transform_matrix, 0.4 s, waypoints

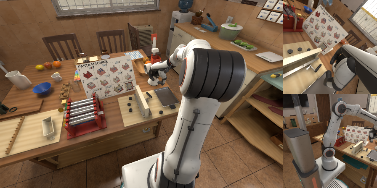R 607 -170 177, 1 0 -100, 88 47 0, 16, tips 24 40 154, 24 93 156, 9 62 105, -14 57 94, -30 55 85. Base. Head -18 46. Camera 18 131 725, 66 -21 -72, -30 -95 0
matrix: -0.469 0.883 0.005 0.607 0.883 0.469 -0.004 -0.170 -0.006 0.002 -1.000 0.177; gripper: 0.016; thumb: 0.024 0.040 0.154; index: 0.024 0.093 0.156; middle: 0.009 0.062 0.105; ring: -0.014 0.057 0.094; little: -0.030 0.055 0.085
base: 0.000 0.000 0.000
head: -0.308 0.800

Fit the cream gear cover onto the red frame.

matrix: -0.804 0.594 0.005 0.592 0.594 0.804 -0.008 -0.119 -0.009 -0.003 -1.000 0.167
head: -0.306 0.801
